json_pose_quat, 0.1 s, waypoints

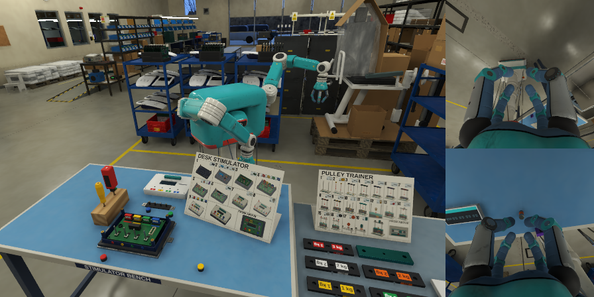R 306 -87 71, -1 0 -100, -99 16 1, 26, tips 0 -20 123, 19 0 123, 0 20 123, -19 0 123. L 155 621 324, 1 -1 -100, 76 65 0, 32, tips 0 23 123, 23 0 123, 0 -23 123, -23 0 123. Base. Camera 1183 -758 800, -76 46 -45, 53 85 -2
{"right": {"position": [0.306, -0.087, 0.071], "rotation": [0.004, 0.647, -0.762, -0.004], "gripper": 0.026, "thumb": [0.000, -0.020, 0.123], "index": [0.019, 0.000, 0.123], "middle": [0.000, 0.020, 0.123], "ring": [-0.019, 0.000, 0.123]}, "left": {"position": [0.155, 0.621, 0.324], "rotation": [0.008, 0.421, 0.907, -0.001], "gripper": 0.032, "thumb": [0.000, 0.023, 0.123], "index": [0.023, 0.000, 0.123], "middle": [0.000, -0.023, 0.123], "ring": [-0.023, 0.000, 0.123]}, "base": [0.000, 0.000, 0.000]}

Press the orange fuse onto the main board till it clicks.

{"right": {"position": [0.303, -0.087, 0.040], "rotation": [0.006, 0.478, -0.878, -0.004], "ring": [-0.020, 0.000, 0.123]}, "left": {"position": [0.155, 0.621, 0.325], "gripper": 0.033, "ring": [-0.024, 0.000, 0.123]}}
